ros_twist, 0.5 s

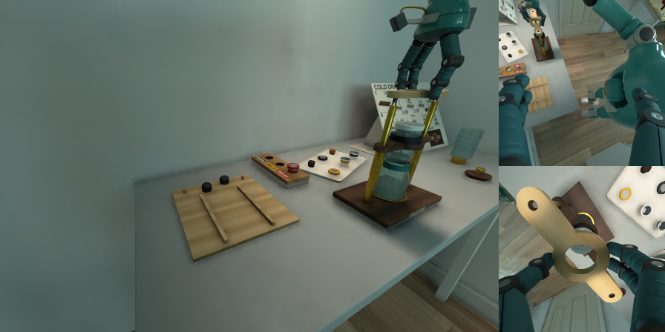R 578 -418 1026, -1 0 -100, 97 -26 -1, 64, tips 0 -42 145, 12 38 147, -12 39 147. L 380 85 1381, -16 -67 -72, -98 5 17, 126, tips 0 75 145, 12 -74 147, -12 -74 147. Base. Head -9 24. Camera 199 -14 1052, 90 -14 -41, -15 -99 0

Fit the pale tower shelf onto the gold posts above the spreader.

right_twist: {linear: {x: -0.001, y: 0.000, z: -0.026}, angular: {x: 0.00, y: 0.00, z: -0.02}}
right_gripper: {position: 0.049}
right_thumb: {thumb_x: 0.000, thumb_y: 0.000, thumb_z: 0.000}
right_index: {index_x: 0.000, index_y: 0.000, index_z: 0.000}
right_middle: {middle_x: 0.000, middle_y: 0.000, middle_z: 0.000}
left_twist: {linear: {x: 0.000, y: 0.000, z: 0.000}, angular: {x: 0.00, y: 0.00, z: 0.00}}
left_gripper: {position: 0.126}
left_thumb: {thumb_x: 0.000, thumb_y: 0.000, thumb_z: 0.000}
left_index: {index_x: 0.000, index_y: 0.000, index_z: 0.000}
left_middle: {middle_x: 0.000, middle_y: 0.000, middle_z: 0.000}
cmd_vel: {linear: {x: 0.000, y: 0.000}, angular: {z: 0.000}}
head: {pan: 0.00, tilt: 0.00}
